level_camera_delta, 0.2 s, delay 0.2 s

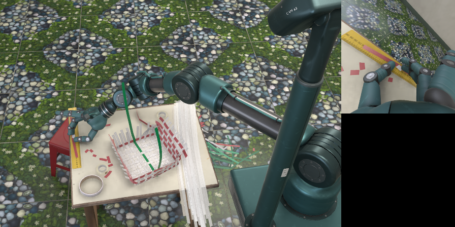R -338 1312 1117, -76 59 -28, -59 -45 68, 13, tips 0 -16 144, 35 102 130, 12 15 146, -12 16 146, -35 101 130. Camera 1339, 1 73 69, 100 -2 0

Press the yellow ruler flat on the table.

R499501501496502499503t500498500i500501499m500501500r500500500l500502500
